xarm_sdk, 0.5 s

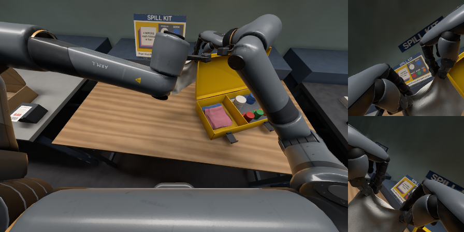R 588 -90 405, 30 34 -89, 80 41 43, 0, tips 16 39 125, 24 54 126, 6 57 124, -14 43 56. L 553 1 406, 46 -4 -89, -88 -16 -45, 0, tips 16 -39 124, 24 -53 126, 6 -52 123, -14 -43 56. Base. Head 0 55. Camera 122 0 655, 57 0 -82, 0 -100 0
right.set_servo_cartesian([587.9, -90.2, 404.5, 154.1, -8.8, 121.3])
right.set_gripper_position(0)
right.move_thumb(16.1, 39.1, 124.5)
right.move_index(24.1, 53.9, 125.9)
right.move_middle(5.6, 57.2, 123.7)
right.move_ring(-13.5, 42.6, 56.0)
left.set_servo_cartesian([552.8, 1.1, 405.7, -153.2, -6.2, -83.1])
left.set_gripper_position(0)
left.move_thumb(16.5, -39.0, 123.7)
left.move_index(24.0, -53.3, 125.7)
left.move_middle(5.6, -52.3, 122.8)
left.move_ring(-13.5, -42.5, 56.1)
base.move(0.0, 0.0, 0.0)
head.move(0.1, 55.1)

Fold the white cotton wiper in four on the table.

right.set_servo_cartesian([613.7, -14.2, 406.1, 151.6, -8.2, 121.0])
right.move_thumb(18.6, 60.0, 116.6)
right.move_index(23.0, 40.5, 120.8)
right.move_middle(5.6, 51.7, 121.0)
right.move_ring(-13.5, 42.6, 55.9)
left.set_servo_cartesian([576.0, 83.1, 408.0, -150.8, -5.2, -83.0])
left.move_thumb(18.4, -57.1, 116.7)
left.move_index(22.9, -40.6, 120.9)
left.move_middle(5.6, -47.9, 120.7)
left.move_ring(-13.4, -42.1, 56.4)
